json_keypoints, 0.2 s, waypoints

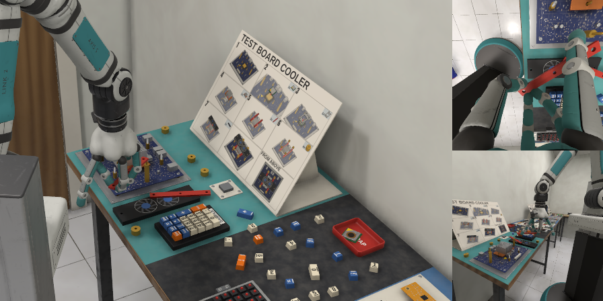R 368 -164 101, 0 0 -100, -40 -91 0, 11, tips 0 -14 145, 98 -32 141, 7 12 145, -7 12 145, -90 -29 145. Base. Camera -953 -409 1085, 83 1 -56, 3 -100 4
{"arm": {"points": [368.2, -163.5, 220.9, 374.7, -149.5, 100.9, 362.0, -178.3, 101.0], "thumb": [0.0, -14.2, 145.5], "index": [98.2, -32.1, 141.2], "middle": [6.8, 11.8, 145.1], "ring": [-6.8, 11.6, 145.3], "little": [-89.8, -29.2, 144.9]}, "base": [0.0, 0.0, 0.000]}

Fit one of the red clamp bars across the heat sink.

{"arm": {"points": [414.7, -156.1, 243.0, 420.4, -148.4, 122.9, 409.0, -164.9, 123.0], "thumb": [0.0, 7.1, 130.8], "index": [100.0, -32.8, 140.2], "middle": [-0.7, -5.7, 133.1], "ring": [0.2, -6.4, 133.3], "little": [-88.9, -29.2, 144.8]}, "base": [0.1, 0.0, 0.000]}
